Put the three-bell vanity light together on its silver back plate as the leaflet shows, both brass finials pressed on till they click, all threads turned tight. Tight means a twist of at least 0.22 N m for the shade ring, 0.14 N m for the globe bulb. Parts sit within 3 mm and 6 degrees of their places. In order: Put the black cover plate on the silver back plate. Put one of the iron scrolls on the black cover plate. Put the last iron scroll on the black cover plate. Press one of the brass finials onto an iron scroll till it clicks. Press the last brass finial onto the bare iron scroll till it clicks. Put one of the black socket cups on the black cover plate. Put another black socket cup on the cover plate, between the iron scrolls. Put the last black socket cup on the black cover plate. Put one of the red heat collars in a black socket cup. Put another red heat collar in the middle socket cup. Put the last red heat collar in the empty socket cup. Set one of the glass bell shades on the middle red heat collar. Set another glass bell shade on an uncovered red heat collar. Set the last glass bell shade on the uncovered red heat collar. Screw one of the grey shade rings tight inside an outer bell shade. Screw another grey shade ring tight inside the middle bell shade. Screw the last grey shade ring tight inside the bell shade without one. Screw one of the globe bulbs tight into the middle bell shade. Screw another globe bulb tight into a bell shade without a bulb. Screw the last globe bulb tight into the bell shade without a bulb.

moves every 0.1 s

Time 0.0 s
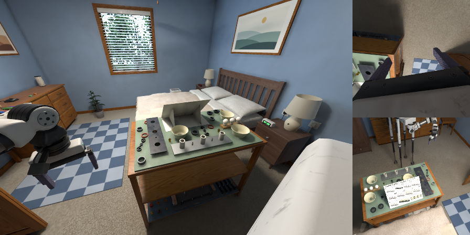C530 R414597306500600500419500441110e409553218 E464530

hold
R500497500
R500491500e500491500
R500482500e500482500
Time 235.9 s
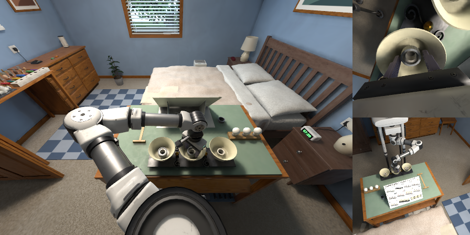C545 R520643324500600500422500563058e435567303 E500545

R500500500500440500500
R500500500500440500500
R500500500500439500500e499503500
R500500500500439500500
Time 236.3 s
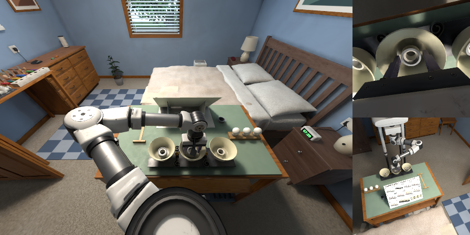C545 R520643324500600500402500483058e435566303 E500545

R500500500500440500500
R500500500500440500500
R500500500500440499500
R500500500500439499500
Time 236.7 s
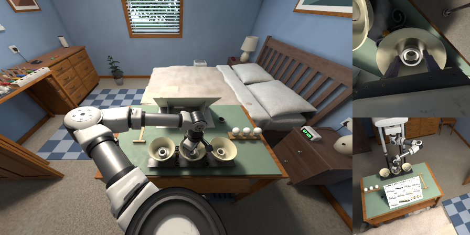C545 R520643324500600500448500415058e435566303 E500545

R500500500500439500500
R501500500500440500500
R501500500500440500500
R500500500500440500500e500501500
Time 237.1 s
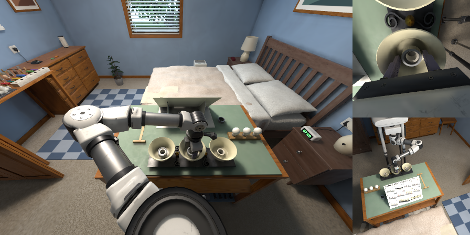C545 R520643324500600500530500404058e435565303 E500545

R499500500500440500500
R500500500500439500500
R500500500500439500500
R500500500500440500500
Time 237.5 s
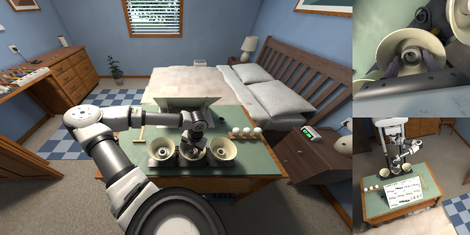C545 R520643324500600500591500459058e435565303 E500545

R500500500500440500500e499502500
R500500500500440500500
R500500500500446500500
R500500500500468500500
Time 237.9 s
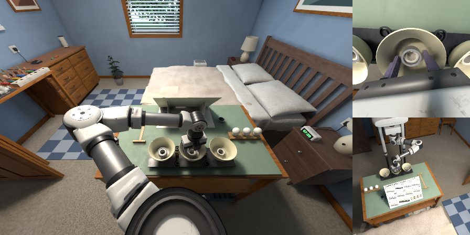C545 R520643324500600500594500535058e435565303 E500545

R500500500500488500500
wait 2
R500500500500501500460
R500500500500500500460
R500500500500500500460
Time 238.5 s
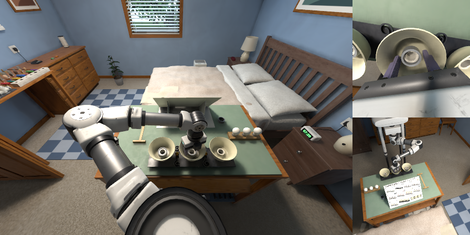C545 R520643324500600500592500539058e435565303 E500545

hold
R500500500500500500460
R500500500500500500490
R500500500500507500490
